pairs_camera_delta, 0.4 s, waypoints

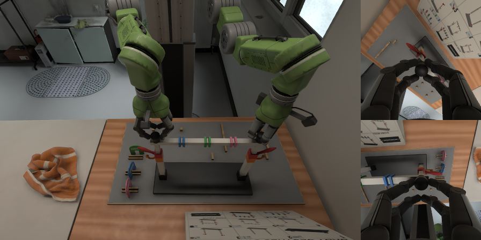R -73 33 591, 2 66 75, -100 -1 4, 25, tips 19 -19 146, 18 22 147, -18 7 142, -18 -7 142. L 240 44 576, 1 65 76, -68 56 -47, 11, tips 19 14 145, 18 -13 145, -18 -11 144, -18 13 145. Base. Camera 786, -2 -66 -75

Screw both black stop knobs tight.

R: position x=-1 y=+10 z=-8 rotation rx=-0.2 ry=-13.8 rz=-16.2 grip=+12 thumb thumb_x=-1 thumb_y=-7 thumb_z=+0 index index_x=+0 index_y=+4 index_z=+0 middle middle_x=+0 middle_y=+16 middle_z=+3 ring ring_x=+0 ring_y=-15 ring_z=+3 | L: position x=+0 y=+0 z=+0 rotation rx=-0.7 ry=-27.1 rz=-31.7 grip=+26 thumb thumb_x=+0 thumb_y=+12 thumb_z=+1 index index_x=+0 index_y=-13 index_z=+1 middle middle_x=+0 middle_y=-15 middle_z=+2 ring ring_x=+0 ring_y=+14 ring_z=+1 | base forward=+0 left=+0 turn_left=+0.0
